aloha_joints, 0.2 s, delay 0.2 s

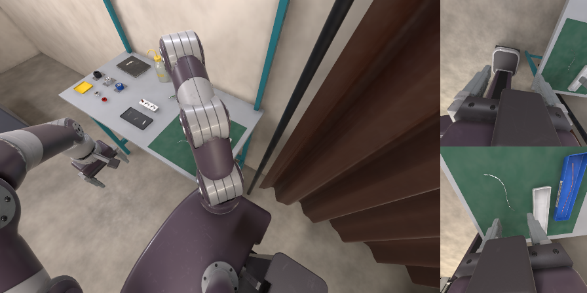R joints 37 35 21 102 -1 22 -37, 356 -418 127, -1 0 -100, 2 -100 0, 57. L joints -36 32 3 97 0 49 36, 410 -62 269, 0 0 -100, 0 -100 0, 94. Torso joints 827. Camera -22 -59 835, 27 -43 -86, -85 -53 0
[-0.622, 0.552, 0.048, 1.687, -0.001, 0.855, 0.622, 1.00, 0.653, 0.604, 0.370, 1.787, -0.025, 0.386, -0.647, 0.61, 0.827]

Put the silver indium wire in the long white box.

[-0.623, 0.550, 0.048, 1.689, -0.001, 0.855, 0.623, 1.00, 0.566, 0.817, 0.388, 1.615, -0.018, 0.319, -0.586, 0.49, 0.827]
